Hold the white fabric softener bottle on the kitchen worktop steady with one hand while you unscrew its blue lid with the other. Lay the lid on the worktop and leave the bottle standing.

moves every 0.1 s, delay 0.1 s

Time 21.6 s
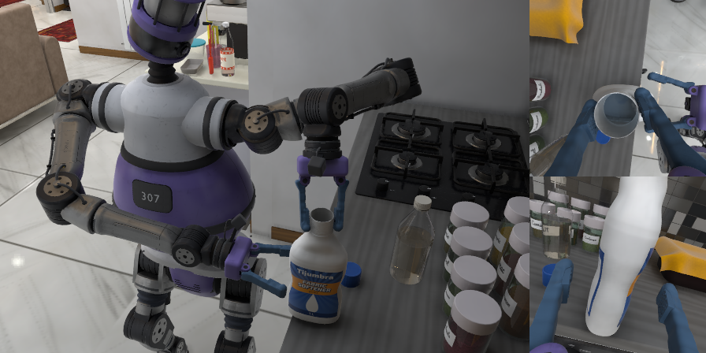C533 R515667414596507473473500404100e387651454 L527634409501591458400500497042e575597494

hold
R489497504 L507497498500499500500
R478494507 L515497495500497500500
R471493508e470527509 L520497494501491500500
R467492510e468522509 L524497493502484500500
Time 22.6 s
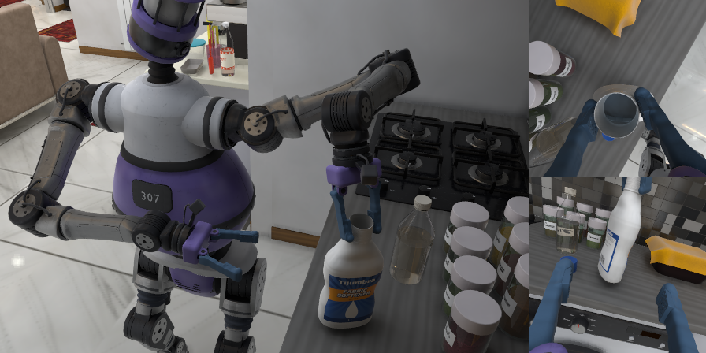C533 R492661420596507473473500404100e364667461 L545633403518592465410500456042e573591492

R487496505 L527497492498476499500
R494498503 L528496492499482499500
L528497491499488499500
L525499492499494499500
L521502493
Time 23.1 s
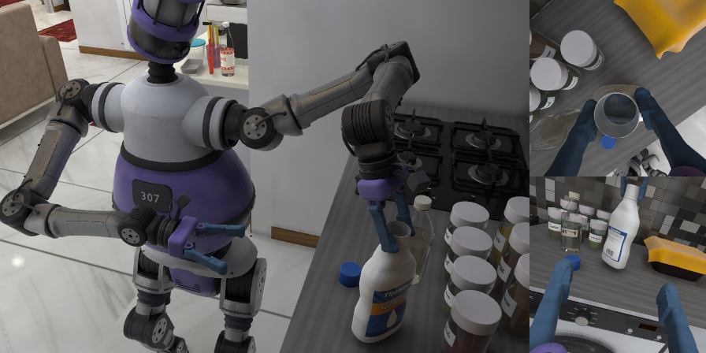C533 R486660422596507473473500404100e358667463 L561633398531591472433500425042e571587488

R499500501 L513505497
L505507499
L500506500
L500506500500500500530
L499503501
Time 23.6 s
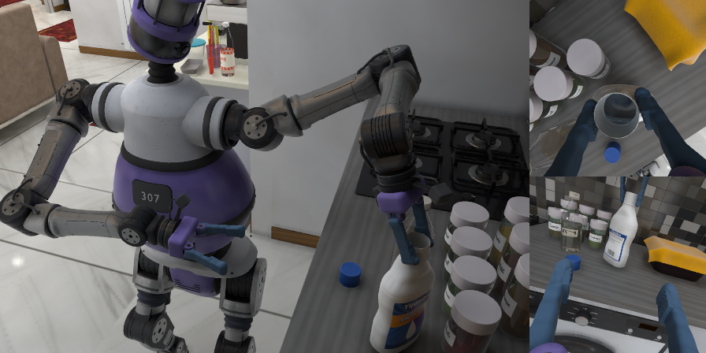C533 R486660422596507473473500404100e358667463 L568637395532590472434500424042e572589488

hold
hold
hold
L500501500
hold
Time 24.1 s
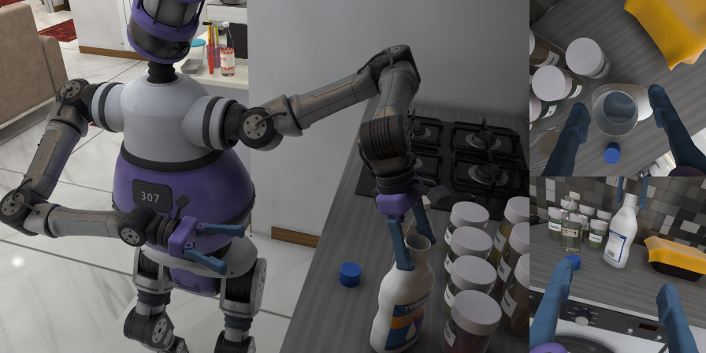C533 R486660422596507473473500404100e358667463 L568638395532590472434500425072e572589488

hold
L495486505500500500528
L489472510
L483464517
L480464523
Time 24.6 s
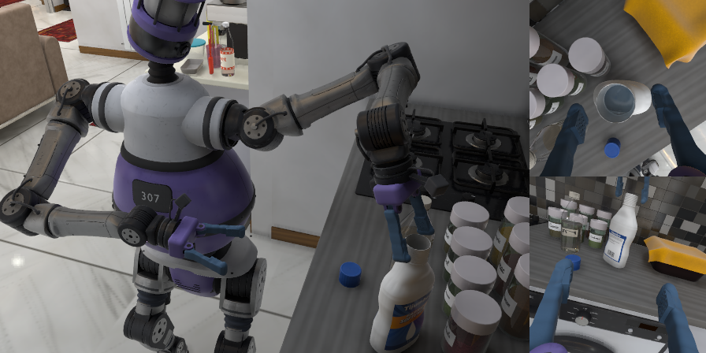C533 R486660422596507473473500404100e358667463 L565632397532590472434500425088e571587490

L479470526e495492516
L480478526
L485486521
L489491514
L494496507
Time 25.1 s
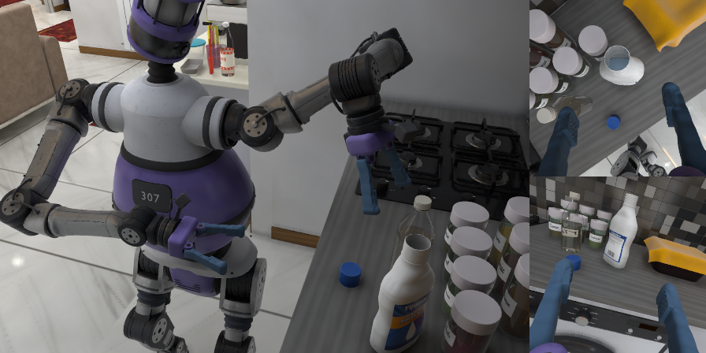C533 R486660422596507473473500404100e358667463 L555618410533590471434500425100e568583498

L499499502
hold
hold
hold
hold
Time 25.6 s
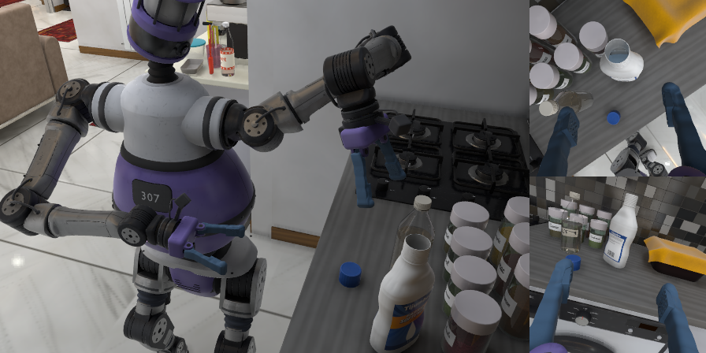C533 R486660422596507473473500404100e358667463 L553616412532590472434500425100e567582499

hold
hold
hold
hold
hold
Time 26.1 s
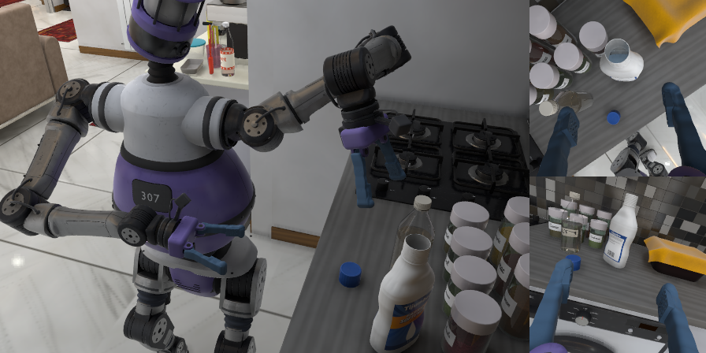C533 R486660422596507473473500404100e358667463 L553616412532590472434500425100e567582499

done
